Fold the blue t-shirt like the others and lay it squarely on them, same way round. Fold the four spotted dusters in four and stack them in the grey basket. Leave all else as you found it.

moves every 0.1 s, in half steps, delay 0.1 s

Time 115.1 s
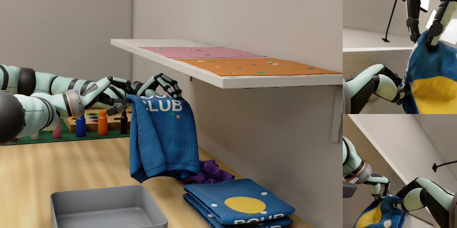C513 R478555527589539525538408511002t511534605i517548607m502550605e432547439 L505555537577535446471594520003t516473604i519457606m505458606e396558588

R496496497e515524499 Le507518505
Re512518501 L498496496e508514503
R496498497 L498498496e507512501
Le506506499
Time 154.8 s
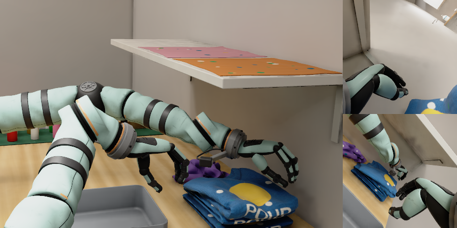C513 R502579461536592513587462532028t513519604i518560605m504560605e451576380 L561583481560575472432566532005t513469605i517452605m503452606e453555531

L477484512499498498500
L477484512
L478484514
L480484513
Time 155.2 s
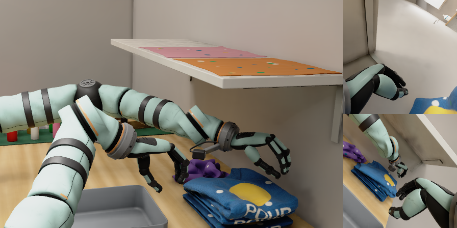C513 R502579461536592513587462532028t513519604i518560605m504560605e451576380 L558579484561574472433567532005t513469605i517452605m503452606e450555538

L482488509
L484490508
L482494509
L479494511
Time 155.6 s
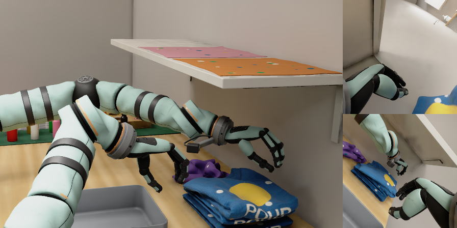C513 R502579461536592513587462532028t513519604i518560605m504560605e451576380 L555578486561574472433567532005t513469605i517452605m503452606e448555543

L465490520501498502500
L453488531
L448488534501498502500e471486544
L447488532502498504500e469484541
